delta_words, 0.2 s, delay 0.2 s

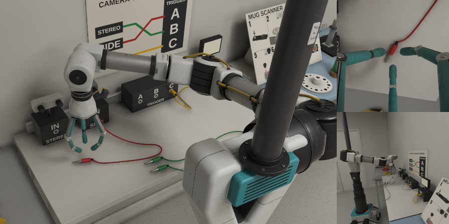R -198 924 915, -1 100 1, 26 1 -96, 32, tips 0 -23 200, 20 11 199, -19 11 200. Camera 995, 4 64 77, 100 -7 0

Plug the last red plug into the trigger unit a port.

R left 1 near 2 ccw 1 tipright 1t500499499i500500500m500500500
